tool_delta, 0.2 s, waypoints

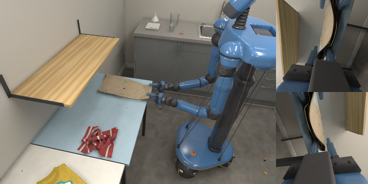R 139 1050 1395, -100 3 5, -3 -100 1, 32. L 113 1051 1263, -92 4 38, 4 100 -1, 32. Base. Camera 1851, 2 62 78, 100 -2 0

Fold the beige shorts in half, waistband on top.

R500499500500500500490 L500501500500500500489 B500500500
